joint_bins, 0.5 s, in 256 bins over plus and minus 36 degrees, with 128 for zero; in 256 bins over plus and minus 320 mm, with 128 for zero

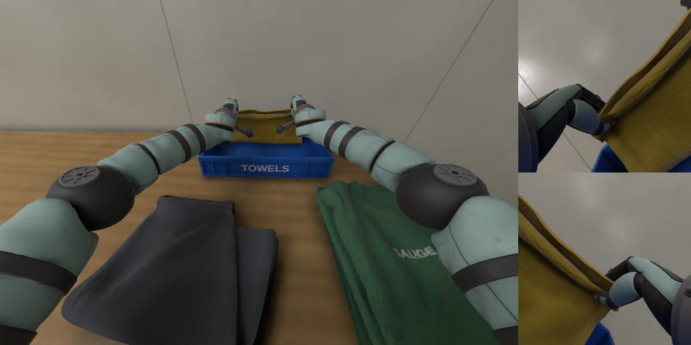R joints 111 32 -83 38 21 -35 97, 913 -124 134, 75 -1 -67, 67 -1 75, 5, tips 10 30 104, 18 47 106, 4 48 107. L joints 111 30 -83 39 20 -36 99, 906 89 125, 75 -2 -67, -67 1 -75, 4, tips 13 -32 103, 18 -50 106, 3 -49 106. Torso joints 80. Base. Head 0 18. Camera 289 0 373, 77 0 -64, 0 -100 0

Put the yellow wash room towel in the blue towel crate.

129 155 132 186 190 86 103 0 128 128 128 128 128 128 128 128 128 133 155 124 184 194 90 103 0 128 128 128 128 128 128 128 128 128 128 128 128 128 128 128
